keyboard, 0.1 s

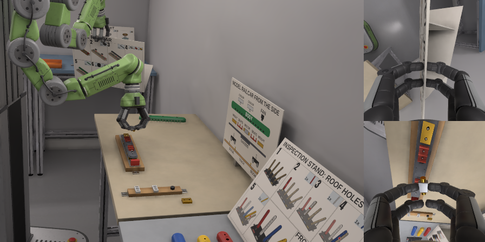R -132 575 1486, 13 96 -23, 88 0 48, 14, tips 18 -16 131, 18 13 131, -18 9 129, -18 -9 129. L -398 354 2209, 8 94 33, 21 -34 92, 0, tips 19 6 130, 18 -8 129, -18 -8 129, -18 6 130. Base. Camera 681, 3 33 94, 100 -9 0

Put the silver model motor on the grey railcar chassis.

R> a3 f6 s2 e3 x13
